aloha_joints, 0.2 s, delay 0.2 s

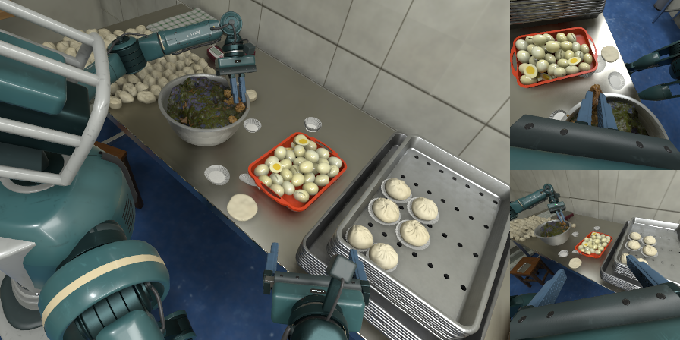R joints 5 68 56 122 -63 90 -18, 330 -348 1183, 65 62 -45, 74 -66 17, 110. L joints 89 35 -71 56 -63 99 -78, 561 193 1018, -16 -59 -79, -97 26 0, 11. Torso joints 333. Base. Camera 74 -453 1651, 44 47 -76, 82 -57 12
[1.551, 0.618, -1.231, 0.984, -1.106, 1.734, -1.353, 0.10, 0.085, 1.180, 0.983, 2.125, -1.106, 1.576, -0.307, 1.00, 0.333, 0.000, 0.000, 0.000]

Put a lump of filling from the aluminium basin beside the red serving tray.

[1.512, 0.665, -1.249, 1.362, -1.081, 1.483, -1.019, 0.09, 0.092, 1.184, 0.979, 2.122, -1.105, 1.578, -0.304, 1.00, 0.331, 0.000, 0.000, 0.000]
